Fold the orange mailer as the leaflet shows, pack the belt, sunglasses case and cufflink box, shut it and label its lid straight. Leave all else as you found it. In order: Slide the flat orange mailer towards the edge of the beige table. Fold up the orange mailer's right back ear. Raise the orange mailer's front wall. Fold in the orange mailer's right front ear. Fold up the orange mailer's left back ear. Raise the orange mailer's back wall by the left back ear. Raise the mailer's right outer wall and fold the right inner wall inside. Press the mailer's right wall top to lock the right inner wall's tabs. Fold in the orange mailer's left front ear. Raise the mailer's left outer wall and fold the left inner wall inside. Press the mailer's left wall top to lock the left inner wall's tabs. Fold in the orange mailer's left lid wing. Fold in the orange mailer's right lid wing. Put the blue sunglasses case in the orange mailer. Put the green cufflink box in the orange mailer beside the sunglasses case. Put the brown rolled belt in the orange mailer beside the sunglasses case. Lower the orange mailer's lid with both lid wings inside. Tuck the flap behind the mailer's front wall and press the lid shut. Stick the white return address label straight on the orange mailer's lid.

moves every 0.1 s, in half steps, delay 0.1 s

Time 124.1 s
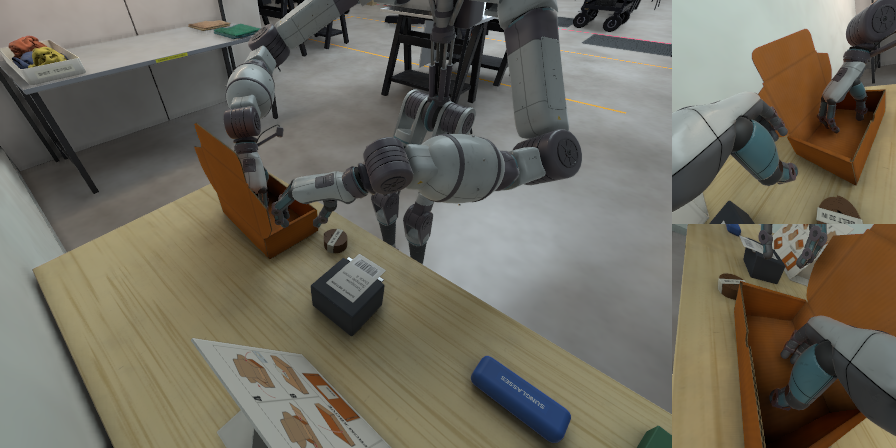C542 R446655438504600499510499401062t522516653i530599655m506599654e441580575 L480627393467593516594533507056t522480653i529404654m506404654e626607422

L515500478506532515500
L513500478506534515500
L511498478506534515500
L511500478506532513500
L513498478506532513500
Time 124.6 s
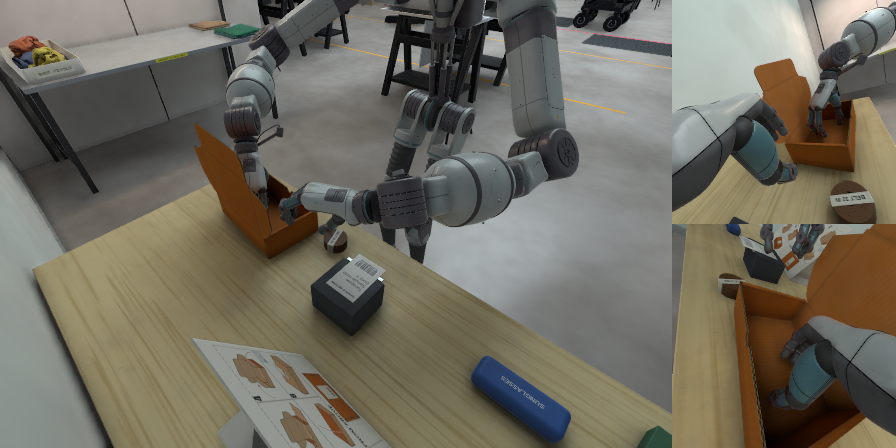C542 R446655438504600499510499401062t521517653i530599655m506599654e441580576 L484625389461586532586547481056t522480653i529404654m506404654e623605420

L513498478504534514500
L505500473504530514500
L475502451503518506500
L444506431
L422504428
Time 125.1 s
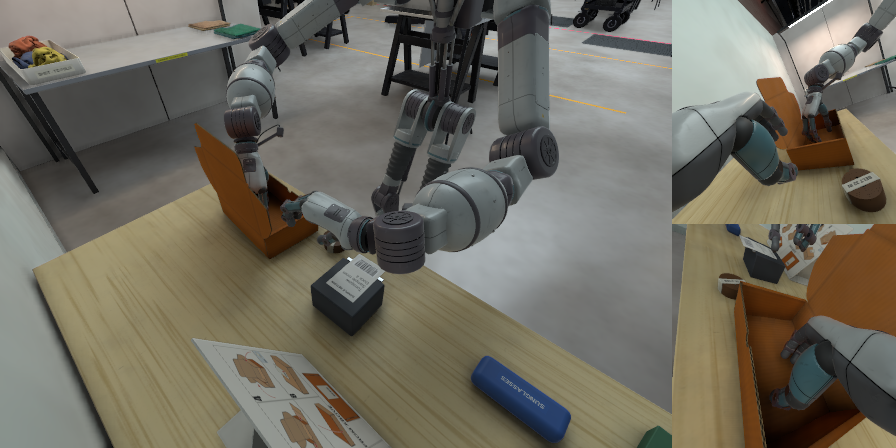C542 R446655438504600499510499401062t521517653i530599655m506599654e441580576 L484623380460581543574557464056t522480653i529404654m506404654e609602416

L416508447
L418506493
L431506527
L459506526
Rm500508503 Le500500500
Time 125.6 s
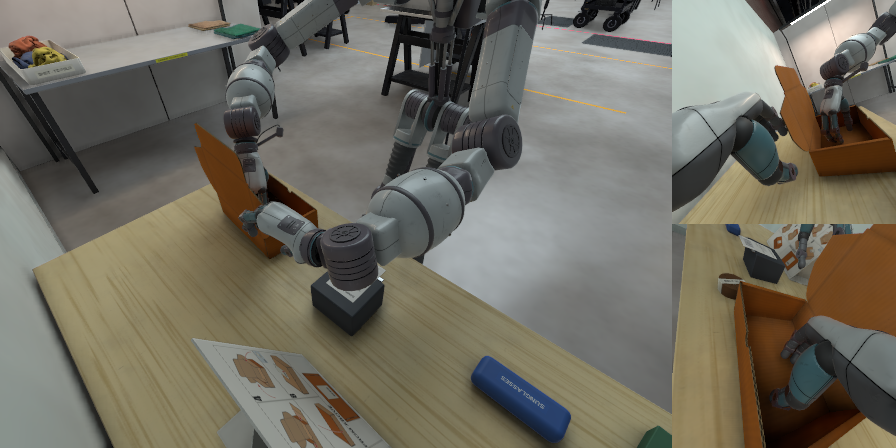C542 R446655438504600499510499401062t521517653i530599655m506599654e441580575 L464624376461581544575556464056t522480653i529404654m506404654e584593413

L497504496
hold
Rt499500499 L503506504
L520504513
L540504525
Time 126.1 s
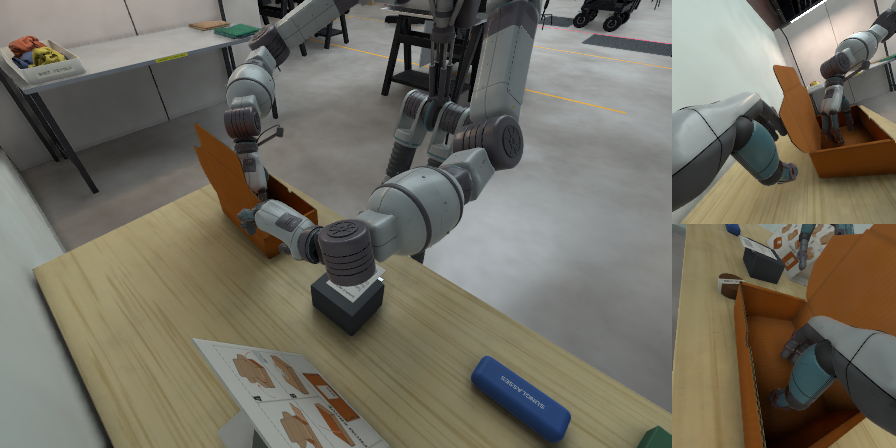C542 R446655438504600499510498401062t521516653i530599655m506599654e441580576 L465624376461581543575555464056t522480653i529404654m506404654e584593413

Rm499509503 L549506532
L543506537
Rt499500501 L530508544502500502500i501501500e558528514
Rt499501501 L517506552i501502500
L501504556
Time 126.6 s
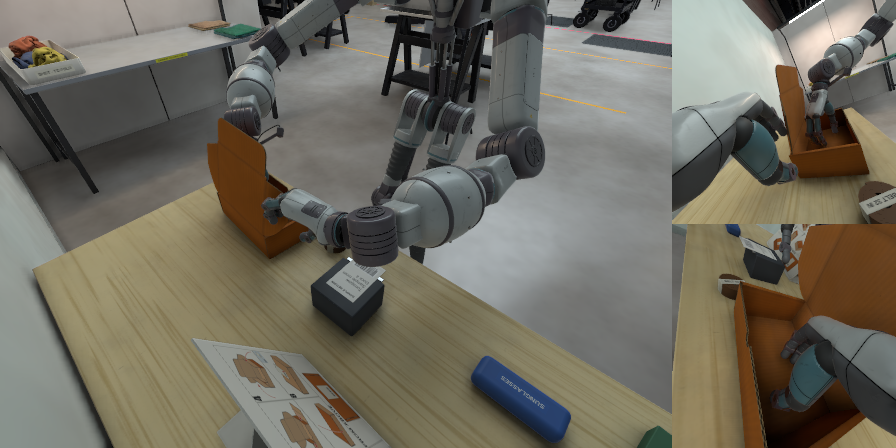C542 R446655438504600498510498401063t521516653i530599655m506599654e441581576 L475625387460581542575555464056t522480653i529404654m506404654e601602417

L485502556i502500500
L466500551
L455498542i502498500
Rt500501500m500510502 L446498531
Rt500501500 L443500526i499499500m501494501
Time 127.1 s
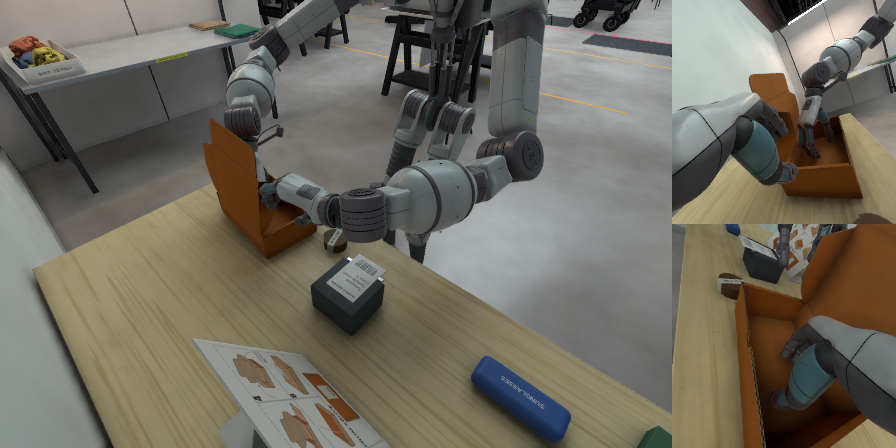C542 R446655438504600499510498401063t520516653i530599655m505599655e441580576 L470624399460581543575556465053t522480653i531405654m505408654e604606421

L459498513
Rm501508502 L490502501m501495501
Rt501500500 L530506498m500496501
Rm501507502 L558506494m500496501
Rm500506502 L567506487
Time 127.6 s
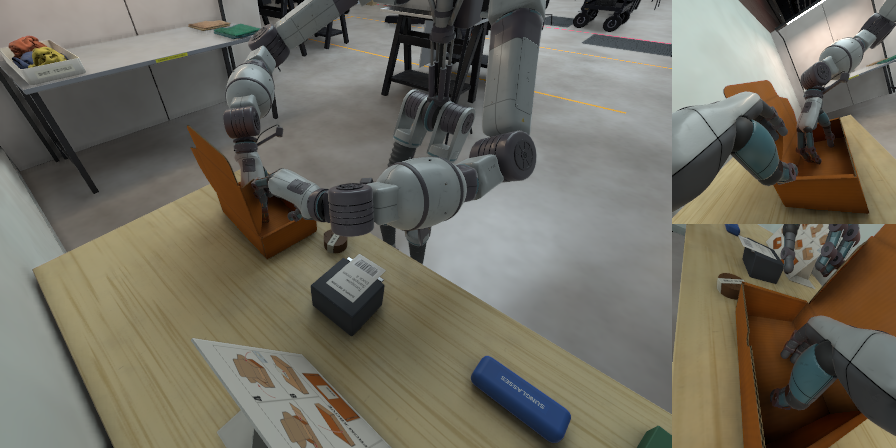C542 R446655438504600499510498401063t521517653i530599655m506601655e441580576 L468623402460581543575556464056t522480653i530404654m506403655e600607422

L563504475m500499500
L555504458
L544504452m500502499
Rm501505502 L524502467e514486486
Rt501500500 Lm500502499
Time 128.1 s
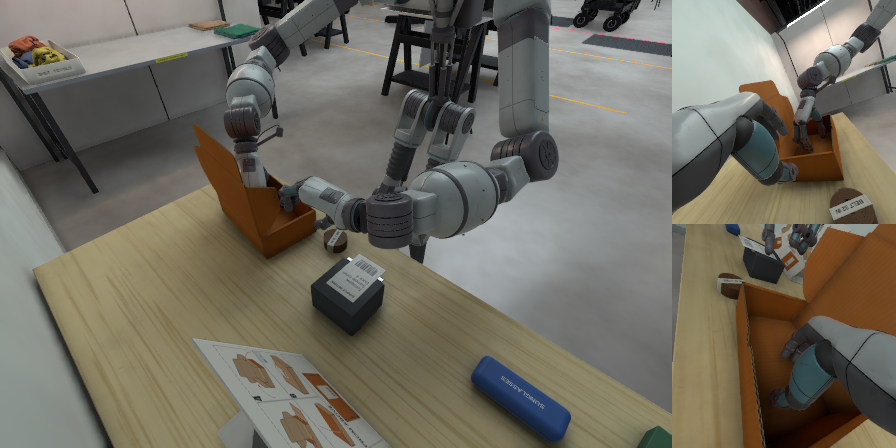C542 R446655438504600499510498401063t521517653i530599655m506601655e441580576 L484623393460581543575556464057t522480653i530404654m506402654e613606420

Lm500501500
Rm501505502
hold
hold
Rm500504502 L499502496
Rt501500501
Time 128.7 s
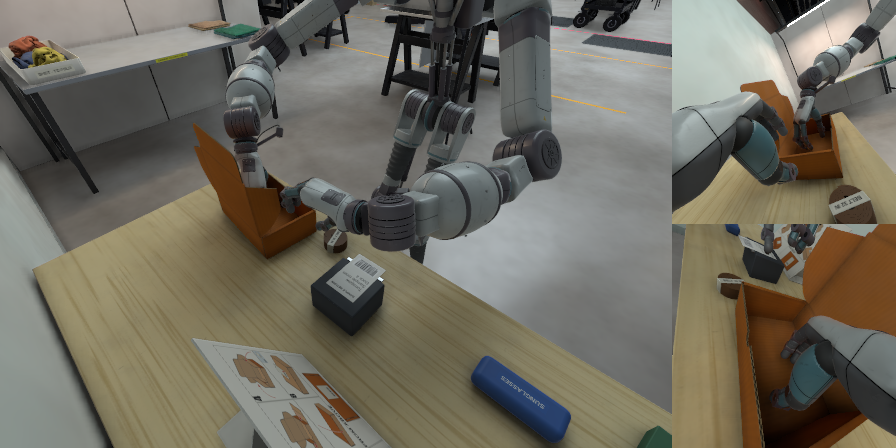C542 R446655438504600498510498401063t521517653i530599655m506600655e441580576 L484624394460581543575556464056t522480653i530404654m506403654e613606419

hold
hold
R503500504t501498500i500502500m500506502 L520502517
R503472504 L539502533
R502434502m501505501 L534500526
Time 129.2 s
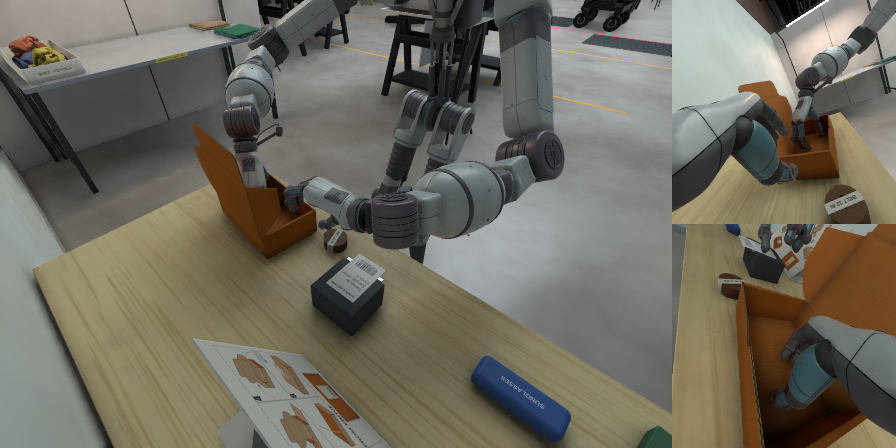C542 R446655438505600500510499401065t522516654i530600655m506603656e441580576 L487624396461581543575555464056t522480653i530404654m506403654e616606420

R498402502498498500500t500502500i500498500m500497499 L510496513500498500500t500502500i500498500m500498500
R492406519492492497500t499505500i500495500m500493498e479460537 L487506520503488490500t500503500i500497500m500497500
R481424539483488494500e482468565 L471518538505478479500
R457448558476486489500m500494499 L464516549503472475500
R437470571474486483500t500505499i500497500m500498499 L464510549503470475500
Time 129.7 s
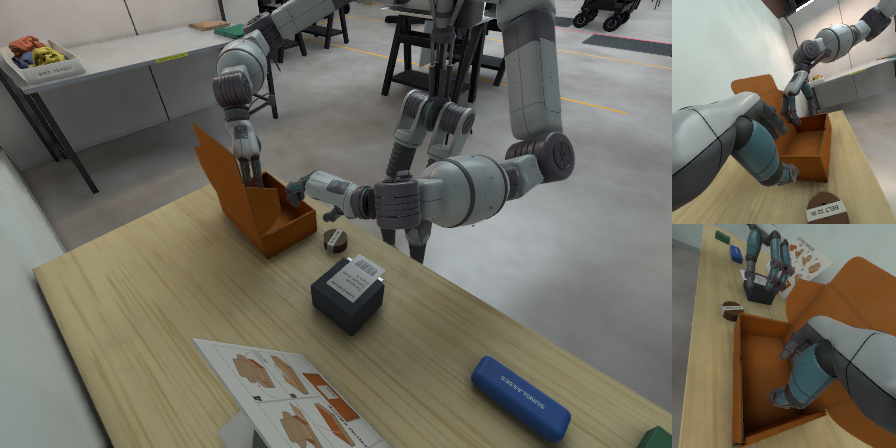C542 R444632443506599491516490402059t521519654i530597655m506599655e436572584 L485625403464584540583548474061t521483653i530401654m506401654e623608422

R427488576473488479500t500499500i500499500m500499500 L466512549503470475500
R425490575473488481500t500502500i500498500m500499500 L464512547503470475500
R425490573473488481500t500498500i500501500 L464512545503470475500
R425490573475490481500 L464514545501472476500
R425492573475490481500m500499500 L461514543497482478500
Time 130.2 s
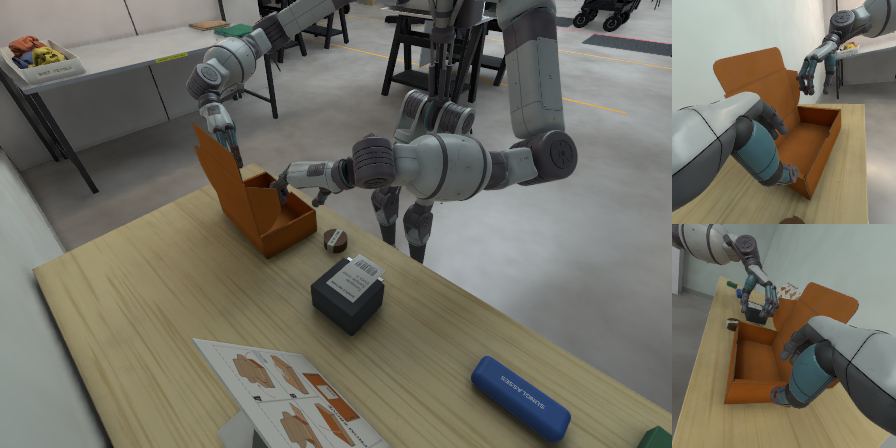C542 R425626462524592469524463410055t521521653i530595655m506597654e440575605 L476628415474591534596527500061t521483653i530401654m506400654e623607421

R424490569476488483500e518524514 L457510538492496483500
R421496545480490487500e506516483 L454512530484512486500
R417502513489494489500e495510448 L451514527479524491500
R415508481495498495500e487502417 L451514523477530491500
R414508459500500498500e482492397 L451514523477530491500
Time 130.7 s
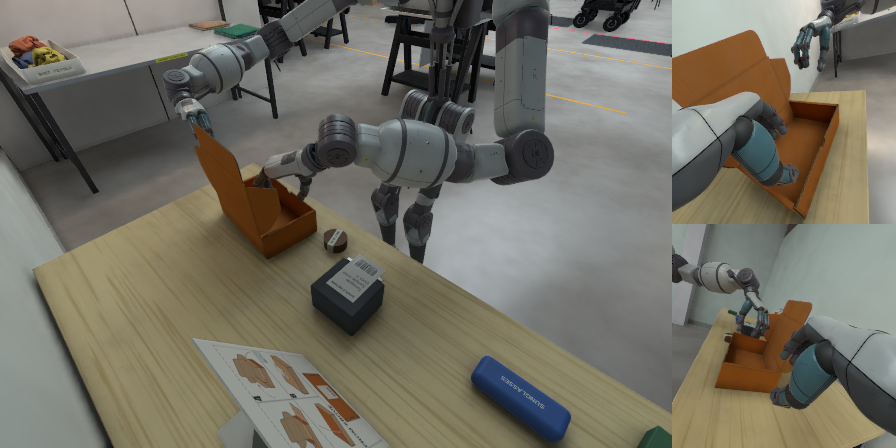C542 R405623472537582456525445420056t521520653i530596655m506596654e443581604 L465631424488597522599514491061t521483653i530401654m506400654e608606420

R427508437e482486381 L451510525477530493500
R452512424e488484379 L453520526479530493500
R500506421e498496424 L462534519483522494500
R540500434e507508475 L476558513489514495500
R542506464e506514501 L493588509494508497500
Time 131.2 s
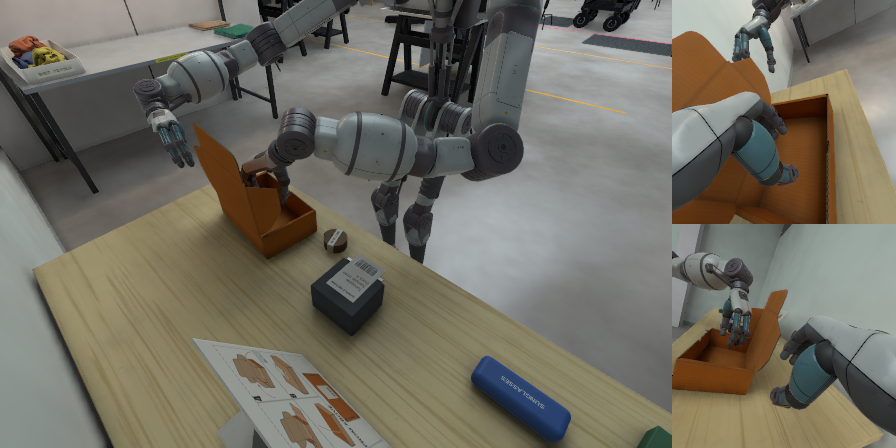C542 R394623454538581456525445420056t521520653i530596655m506596654e440578577 L453638429499600505594503466061t521483653i530401654m506400654e589601418

R517498488 L499592504
L500574502500500502500
R500506500 L500550500
L500530498
L502526500
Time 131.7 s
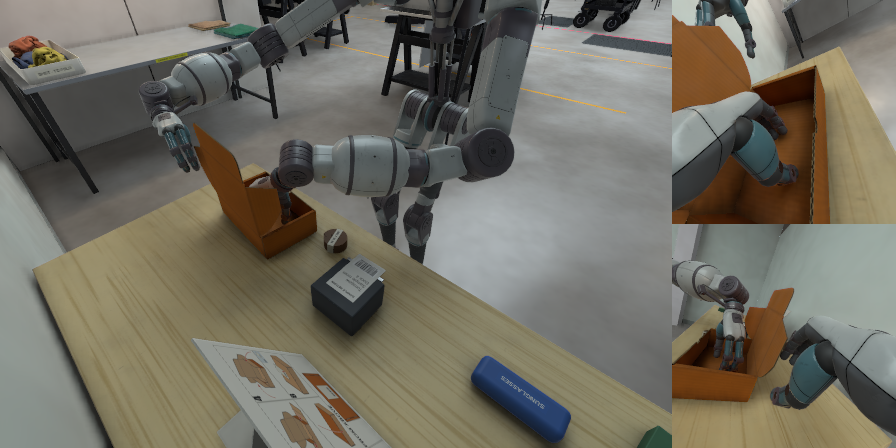C542 R398623452537582456525445420056t521520653i530596655m506596654e440580577 L452655429499600504593502464062t522483653i530401654m506400654e587606424

L504528501
hold
L502528500t499500501
Lm500501501
Lt498499501
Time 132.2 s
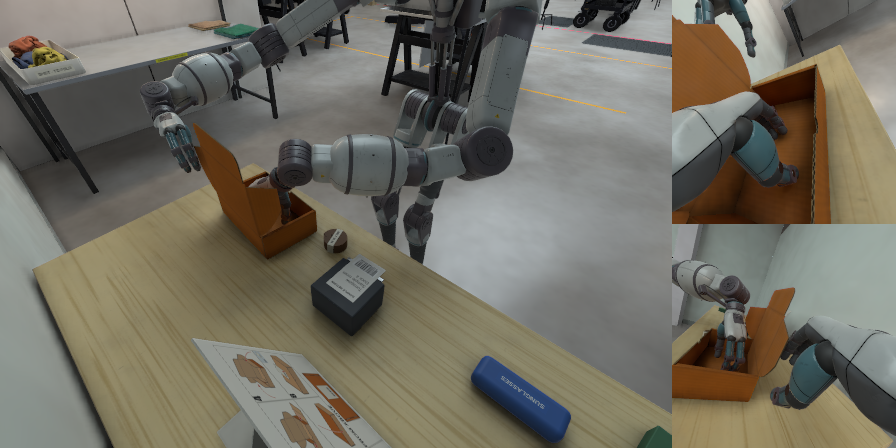C542 R398624452537582456525445420056t521520653i530596655m506596654e441580577 L452656429501600503593501464062t522484653i530401654m506401654e586605424

hold
R495498495
R493498493
hold
hold
R496498497 Lt498499500
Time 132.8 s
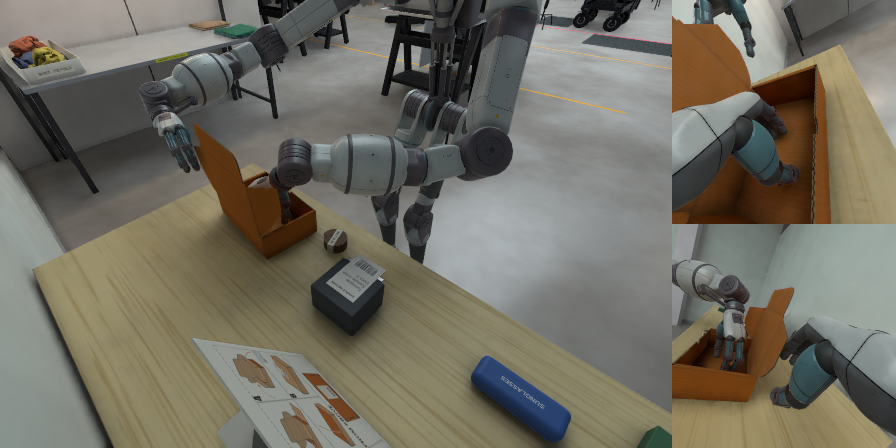C542 R398624452537582456525445420056t521520653i530596655m506596654e441580576 L452656429501600503593501464062t522484653i530401654m506401654e586605424

Lm500500501
R500500502 Lt497499500
R517500520
R531500538 Lt497498500
R538500543
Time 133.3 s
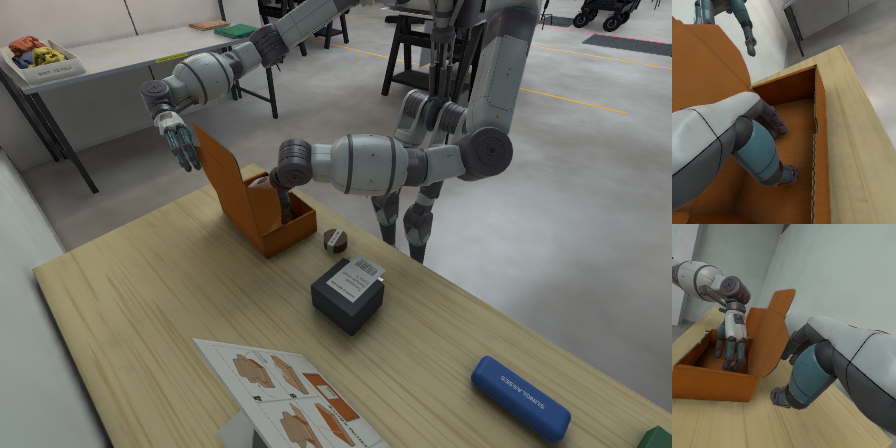C542 R400623453537582456525446420056t521520653i530596655m506596654e441580580 L452656429500600503593501464062t522484653i530401654m506401654e586605424

R543500537e508508572 Lm500500501
R550504524e508504561 Lm500500502
R554504509
R557500490
R555498475
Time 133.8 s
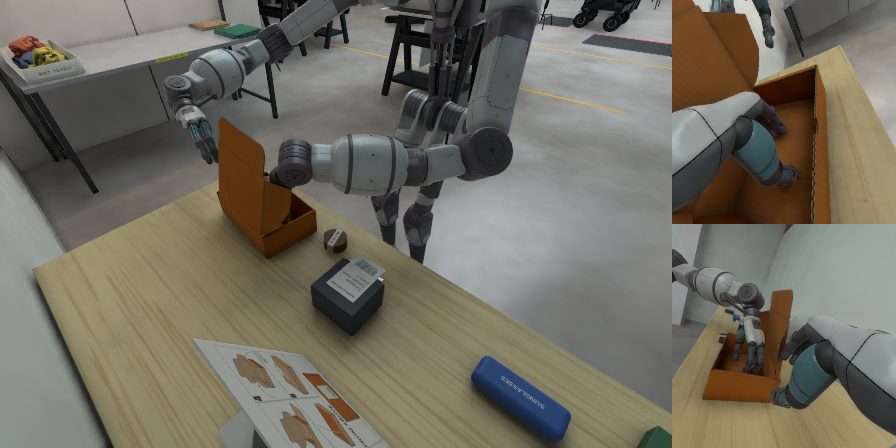C542 R412624462537582456525446420056t521520653i529595654m506596654e443583598 L452655430500600503593501464063t522484653i530401654m506402655e586605424

R545498458 Lt497497500
R533498447i501502500e499504474
R524496438e496502458 Lt497496501
R518500437m501507501e498502452 Lm501497501
R512500454m501510502 Lt499492500m501495501
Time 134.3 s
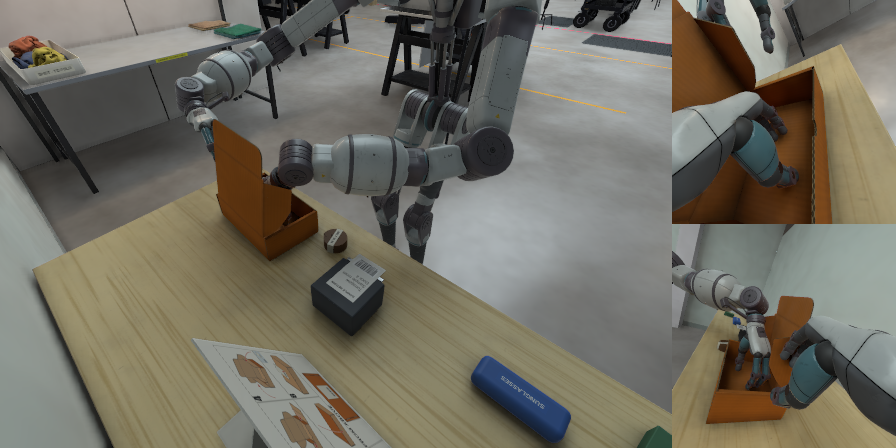C542 R422622453537581455524445420052t521520653i530596654m505589653e444584595 L452655429500600503593501464064t520487653i530401654m505404655e587606424

R503502490m500508501 Lt499492500m501495501
R502502532m500506501 Lt500497499i500501500m500497500
R502504560 Lt501495499i500503500m500501500
R495504567 Lt502494499i500504500
R482504565
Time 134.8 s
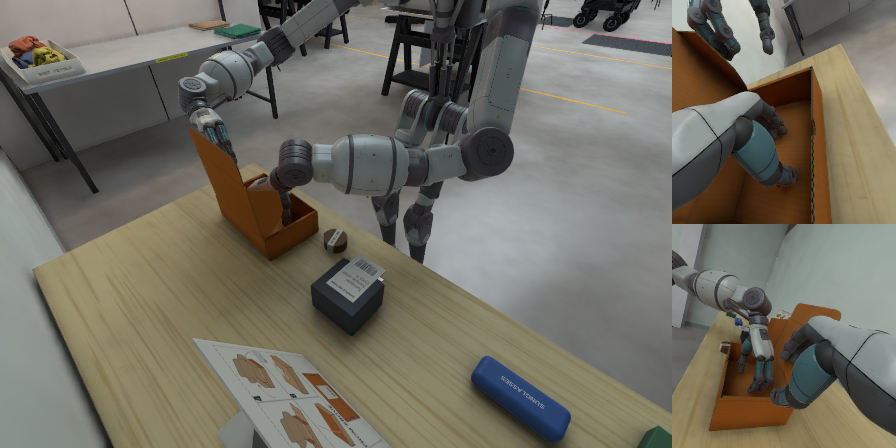C542 R425622455537582456525445420057t521520653i530596654m506599655e444584598 L452656429500600503593500464064t520486653i530402654m506402654e586605424

R467504559m500499500e500486542 Lt502494500i500501500
R460504548m500497500e498486529 Lt501495500m500499500
R473504526 Li500499500
Lt501496500
Lt501497501m500499501
